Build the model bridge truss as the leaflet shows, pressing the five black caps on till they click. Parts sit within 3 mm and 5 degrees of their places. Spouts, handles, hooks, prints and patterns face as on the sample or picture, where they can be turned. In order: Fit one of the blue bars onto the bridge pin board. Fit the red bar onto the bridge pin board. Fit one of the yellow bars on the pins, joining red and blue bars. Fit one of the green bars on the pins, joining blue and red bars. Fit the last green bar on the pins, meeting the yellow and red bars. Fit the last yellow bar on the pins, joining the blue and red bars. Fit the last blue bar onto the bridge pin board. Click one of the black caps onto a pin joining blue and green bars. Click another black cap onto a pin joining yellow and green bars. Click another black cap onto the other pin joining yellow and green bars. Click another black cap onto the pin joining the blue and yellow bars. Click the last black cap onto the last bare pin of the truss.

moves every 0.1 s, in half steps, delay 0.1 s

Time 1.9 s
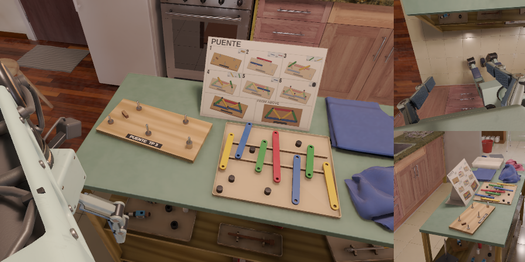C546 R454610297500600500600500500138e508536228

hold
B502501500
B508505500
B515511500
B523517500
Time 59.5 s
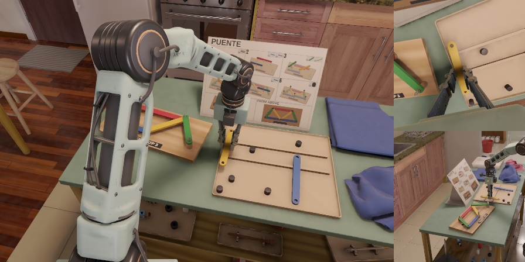C546 R527671402500600499596500474021e477556346

R440438526500492500500
R427460534498482499500
R418480538500472500500
R412494542500472500500
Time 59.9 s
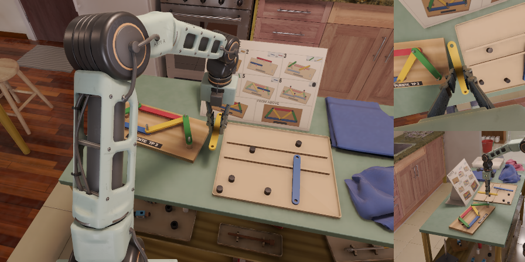C546 R518658406500600500598500478021e470551341

R407498543499474502500
R405500544499476502500
R406500542502476501500
R403500543502476501500
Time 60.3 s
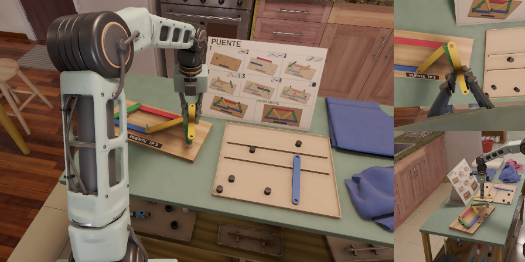C546 R496657416500600499600500501021e464552343

R405502544500478500500
R405502544499476502500e465520522
R408500541499474502500
R415502539502472501500
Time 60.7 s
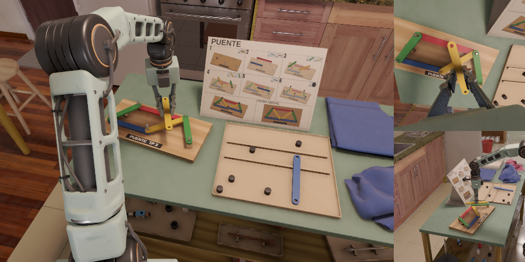C546 R477657425501600499599500517021e457556346

R427508534502474501500
R437512531502482501500
R447516524
R468516514
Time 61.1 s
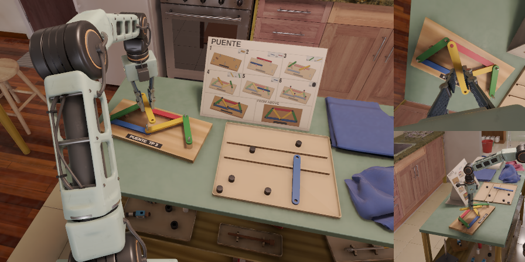C546 R458659434501600499593500537021e451561351

R485514506
hold
R500502500
hold
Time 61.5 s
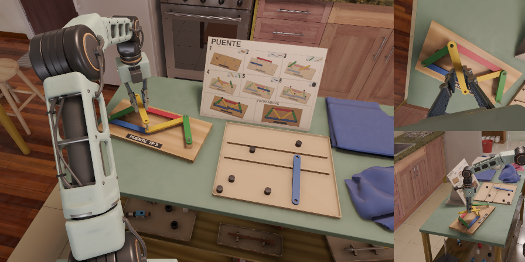C546 R453661436500600500593500537021e449563353

hold
R500508500
R499516502498500499500
R499520502
R500520500
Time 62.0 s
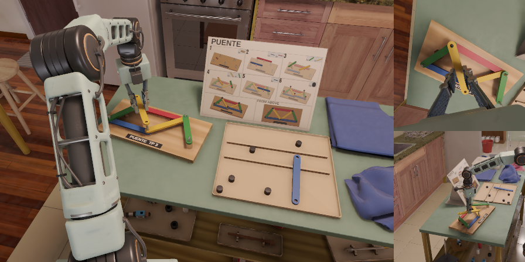C546 R453663436500600500593500537021e449564354

R501520498
R500520500
R500522500
R500522500
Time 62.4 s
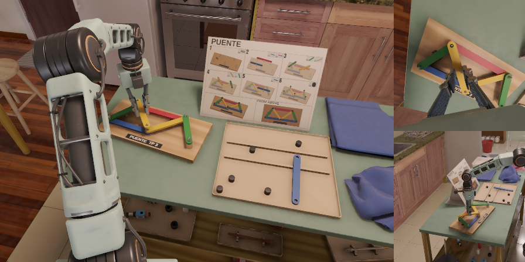C546 R453668436501600499593500537021e449565355

hold
R500504500
hold
R500500500
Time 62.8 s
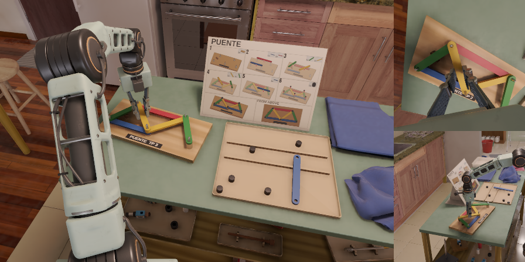C546 R453671436501600499593500537021e449566356

hold
R500500500500500500513
hold
hold
hold
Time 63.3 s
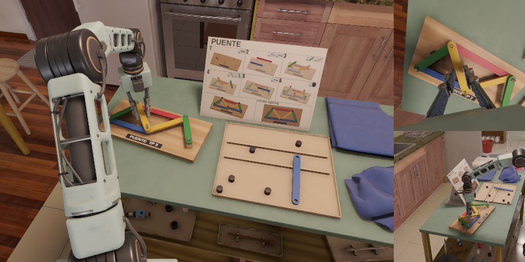C546 R453671436501600499593500537032e449566356

R500498500
R500486500
R505472497
R525456487
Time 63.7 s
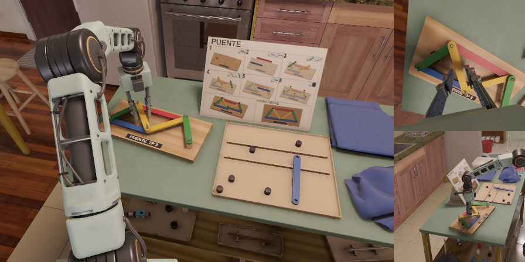C546 R453669436501600499593500537034e449566355

R551448475500502500500
R574464464502510501500
R586486457502516501500
R591498455500518500500
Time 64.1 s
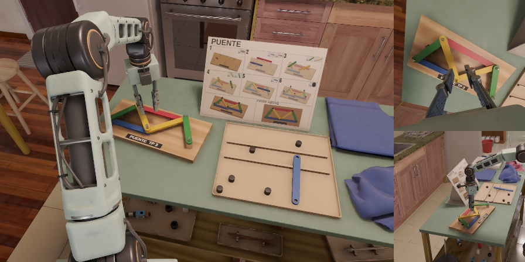C546 R463660431500600500594500534034e454559350

R596500452501516498500e525478475
R596502452503514499500e525480475
R594502452502514501500
R596502452500514500500
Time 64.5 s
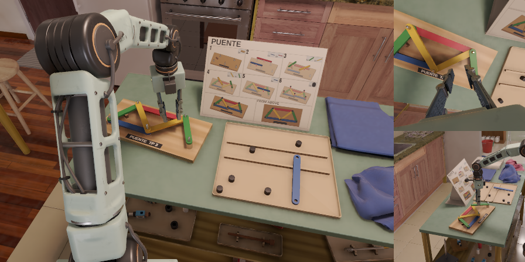C546 R484660421501600502597499522034e460553343

R594502454501512498500
R594502454501512498500
R596502452501514498500
R596502452500514500500
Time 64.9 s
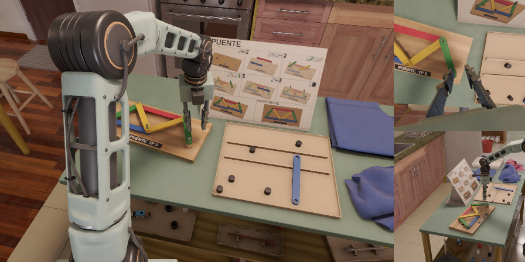C546 R505661410501600503599499512034e468550339

R596502452502514501500
R594502454503514499500
R594502454501512498500
R596502452500512500500
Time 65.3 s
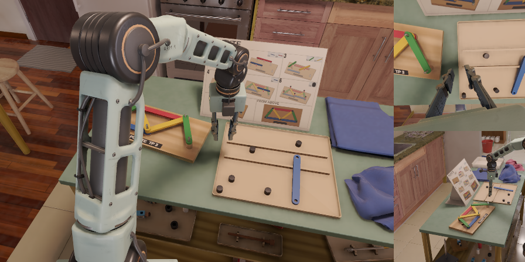C546 R523661401500600504600499503034e476549337

R594502454502514501500
R594500454503514499500e535510503
R594500454503514499500
R594504454502514501500
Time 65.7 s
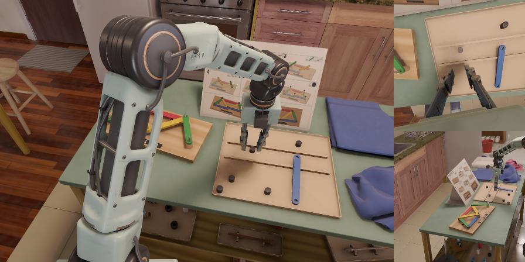C546 R547661389501600505600500491034e485551337

R596504452503516499500
R593510455503516499500
R589516456503516499500
R571528465500510500500
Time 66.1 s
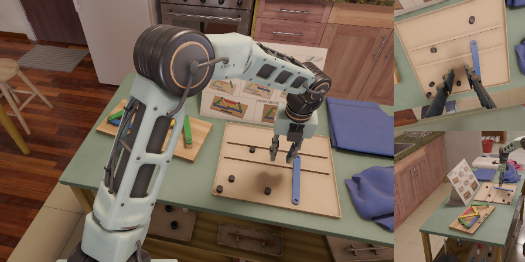C546 R565662380501600507598500482034e496555338

R549534474
R525528487
R510518497
hold
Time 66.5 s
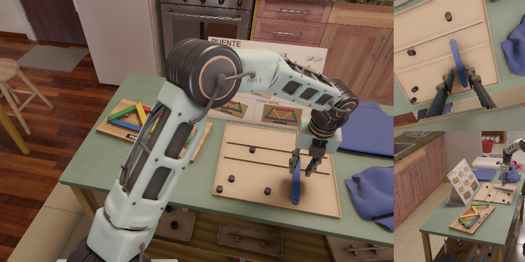C546 R579669373501600507597501476034e505561339

hold
R500500500
hold
R500502500
R500510500
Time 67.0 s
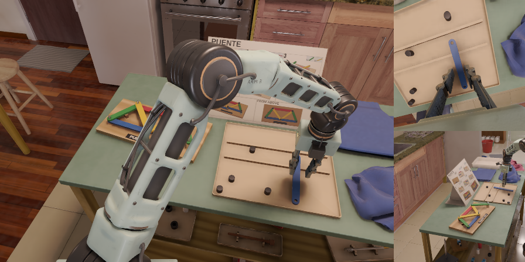C546 R579670373501600507597500476034e505561339

R499520502
R499528502
R499532502
R501530503
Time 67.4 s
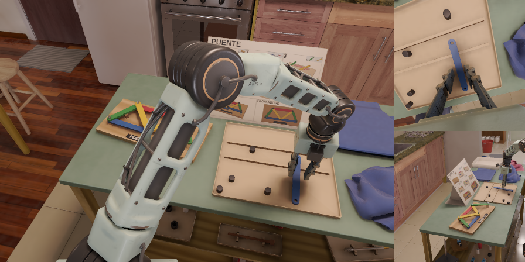C546 R579674373501600507597500476034e506562340

R499522502
R500512500
hold
hold
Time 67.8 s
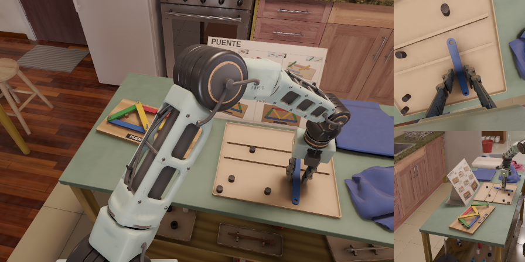C546 R579679374501600507597500476034e507564341

R500500500500500500466
hold
hold
hold
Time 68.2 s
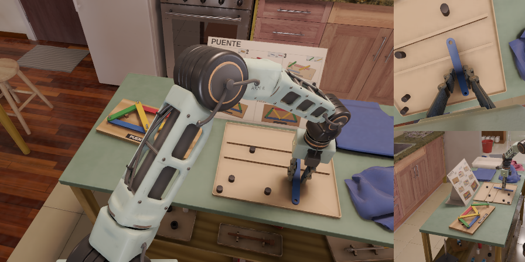C546 R579679374501600507597500476022e507564341

hold
hold
hold
hold
R498484499
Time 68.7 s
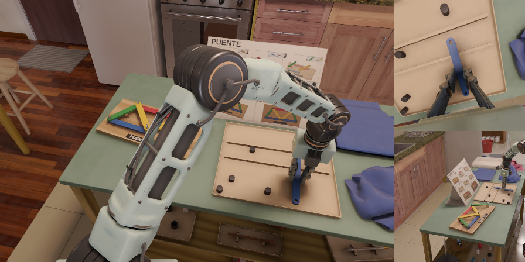C546 R579679374501600507597500476021e507564341

R498466499
R490440499
R480420502
R459422507500496500500e453462482
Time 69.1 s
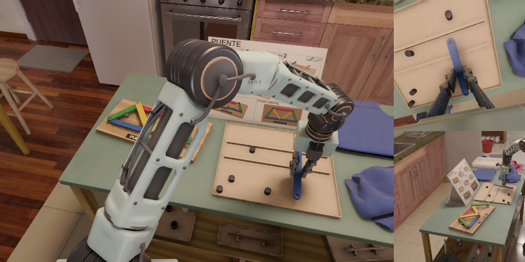C546 R578669373502600507597500476021e505561339

R444440517500490500500
R445464519498480499500
R451482519496468499500
R442494523496464499500
